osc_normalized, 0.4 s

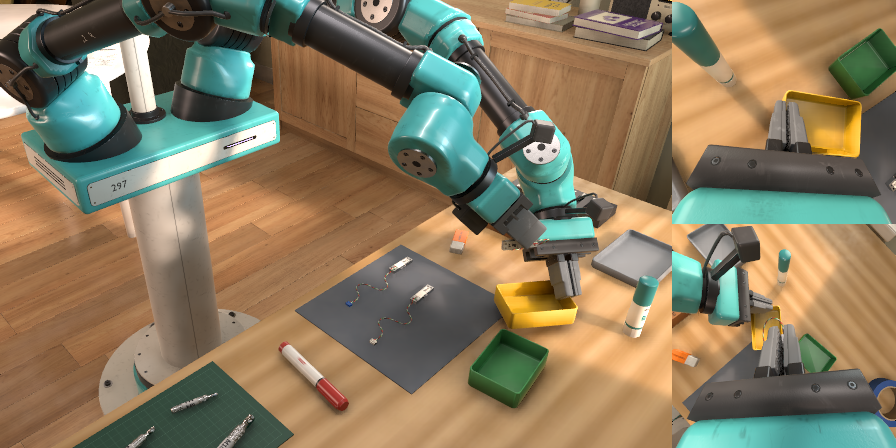R 881 76 925, 53 51 -68, 81 -54 23, 5. L 916 168 796, 60 -44 -67, -59 -81 0, 2. Camera 1194 -562 1367, -61 57 -54, 68 73 0

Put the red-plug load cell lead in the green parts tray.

[0.061, -0.319, 0.139, -0.056, -0.084, 0.100, 0.89, -0.003, 0.021, 0.018, -0.084, -0.112, 0.157, 1.00]
